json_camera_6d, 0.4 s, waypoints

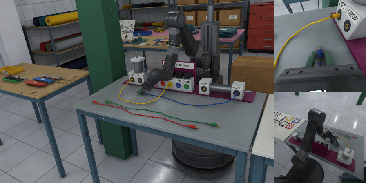R 26 -2 1674, -49 48 72, 64 -37 68, 32. Base. Camera 684, -11 -91 -40
{"arm": {"position": [0.026, -0.002, 1.674], "rotation": [-0.595, -0.794, 0.126, 0.635, -0.369, 0.679], "gripper": 0.032}, "base": [0.000, 0.000, 0.000]}

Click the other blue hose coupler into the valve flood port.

{"arm": {"position": [0.026, -0.002, 1.673], "rotation": [-0.596, -0.793, 0.126, 0.635, -0.368, 0.679], "gripper": 0.000}, "base": [0.000, 0.000, 0.000]}
